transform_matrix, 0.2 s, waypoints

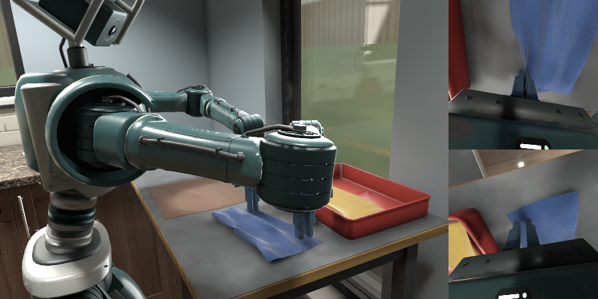R 412 -241 24, -1 0 -100, -100 -2 1, 13. L 384 -58 13, 0 0 -100, -100 -2 0, 2. Base. Camera 10 -812 406, 36 89 -27, 92 -39 -6
right matrix: 0.015 -1.000 -0.014 0.412 -1.000 -0.015 0.001 -0.241 -0.001 0.014 -1.000 0.024; gripper: 0.013
left matrix: 0.015 -1.000 0.003 0.384 -1.000 -0.015 -0.001 -0.058 0.001 -0.003 -1.000 0.013; gripper: 0.002
base: 0.000 0.000 0.000

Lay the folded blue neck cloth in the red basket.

right matrix: 0.015 -1.000 -0.024 0.410 -1.000 -0.015 -0.002 -0.239 0.002 0.024 -1.000 0.025; gripper: 0.035
left matrix: 0.020 -1.000 0.010 0.388 -1.000 -0.020 0.004 -0.057 -0.004 -0.010 -1.000 0.011; gripper: 0.000
base: 0.000 -0.001 0.000
